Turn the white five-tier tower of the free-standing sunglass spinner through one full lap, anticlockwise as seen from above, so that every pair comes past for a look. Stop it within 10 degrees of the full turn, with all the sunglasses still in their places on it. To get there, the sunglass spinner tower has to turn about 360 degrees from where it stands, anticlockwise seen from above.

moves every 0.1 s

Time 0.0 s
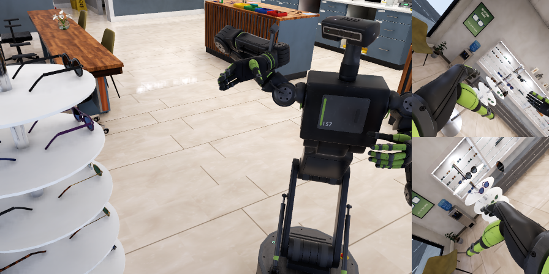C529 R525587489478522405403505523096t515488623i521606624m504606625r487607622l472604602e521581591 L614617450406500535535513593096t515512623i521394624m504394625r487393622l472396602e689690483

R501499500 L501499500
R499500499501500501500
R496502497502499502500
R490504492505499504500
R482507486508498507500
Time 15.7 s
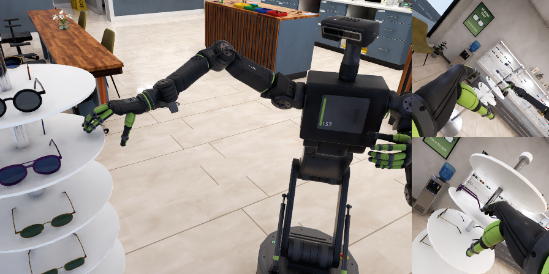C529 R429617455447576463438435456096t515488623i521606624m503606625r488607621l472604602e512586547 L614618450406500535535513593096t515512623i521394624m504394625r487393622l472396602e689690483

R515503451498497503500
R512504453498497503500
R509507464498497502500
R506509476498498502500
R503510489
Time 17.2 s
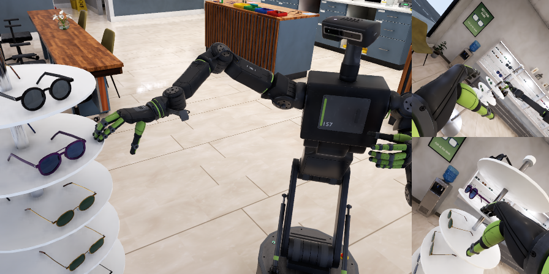C529 R435622458447576461439435455096t515488623i522606624m505607625r488606622l472604602e509589555 L614617451406500535535513593096t515512623i521394624m504394625r487393622l472396602e689690483

R477505552501506498500
R470505548501505498500m498494501
R464506544501505499500i499497501
R459506539501505499500
R455507534500504500500i499496501
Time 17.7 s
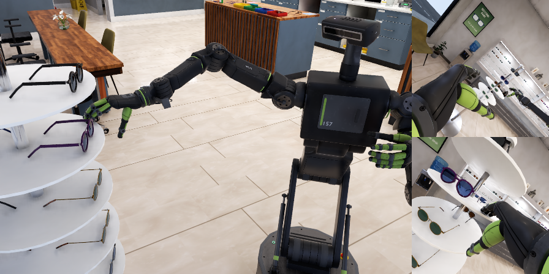C529 R418622482444575466436434461096t515488623i521605624m504607625r488606622l472604602e507593568 L614617451406500535535513593096t515512623i521394624m504394625r487393622l472396602e689690483

R451508527499503502500i500495501
R450509522499503503500i500494501r500501500
R456509516499503503500i500494502
R463509510498502503500i500492502
R472508508i500489503
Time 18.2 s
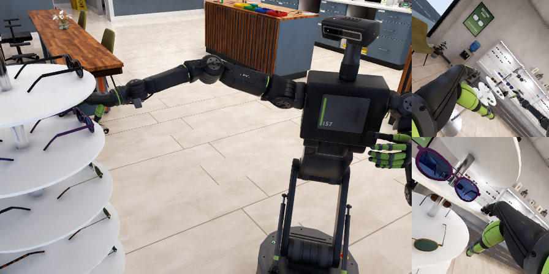C529 R395623491438571465439429465096t515488623i521606624m503608625r488607622l472604602e503602555 L614617450406500535535513593096t515512623i521394624m504394625r487393622l472396602e689690483

R482507505500501501500i500488503m500492501
R492506501i499485504
R498506502500500499500
hold
Rm501494501
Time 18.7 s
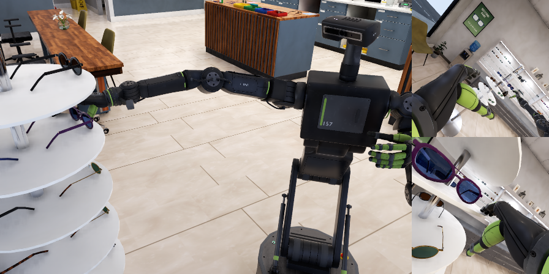C529 R388623492436568463441426467096t515488623i521603625m503606625r488607622l472604602e502608546 L614617451406500535535513593096t515512623i521394624m504394625r487393622l472396602e689690483

hold
R501502503
R501494503
R503490508502501498500
R506489515502502498500m499500500
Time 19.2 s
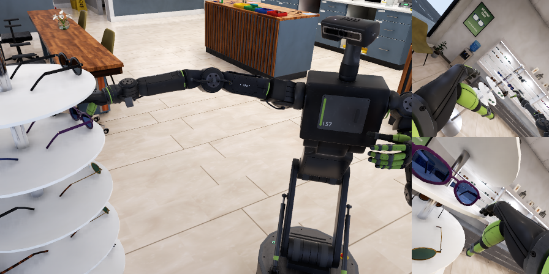C529 R388621492437568464440427466096t515488623i521598626m504601626r488607622l472604602e503605545 L614618450406500535535512593096t515512623i521394624m504394625r487393622l472396602e689690483

R513487521501502497500m500505499
R520488522501502497500i499501500m500506499
R523488520502502497500i500511498
R528490519503501496500i501513497
R535490519503501495500
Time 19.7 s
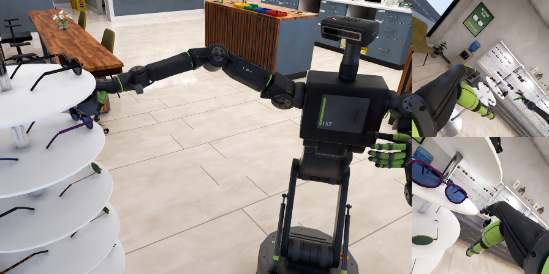C529 R398616504440573469435432466096t515488623i521602626m504606625r488607622l472604602e509588562 L614617451406500535535513593096t515512623i521394624m504394625r487393622l472396602e689690483

R537493519502501495500
R533495516501501497500
R524497511
R515498506501500499500
R508499503501500499500
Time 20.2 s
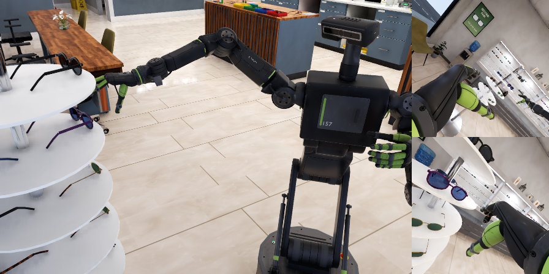C529 R412614511443577471431436466096t515488623i521605624m504606625r488607622l472604602e516579577 L614617451406500535535513593096t515512623i521394624m504394625r487393622l472396602e689690483

hold
hold
R502498500
hold
hold
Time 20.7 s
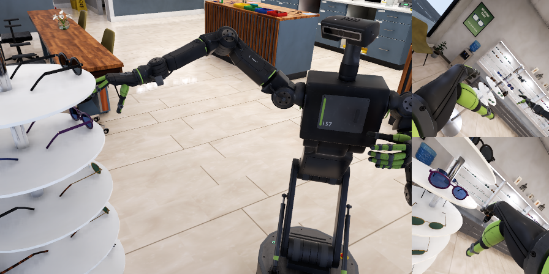C529 R413614511443577472431437465096t515488623i521605624m504606625r488607622l472604602e517579577 L614617450406500535535513593096t515512623i521394624m504394625r487393622l472396602e689690483

hold
hold
hold
R502498501
hold
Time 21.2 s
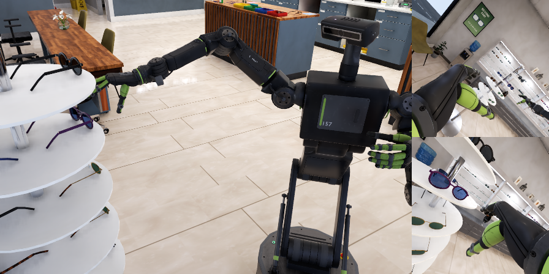C529 R413614511443577472431437465096t515488623i521605624m504606625r488607622l472604602e517579577 L614618450406500535535513593096t515512623i521394624m504394625r487393622l472396602e689690483

done
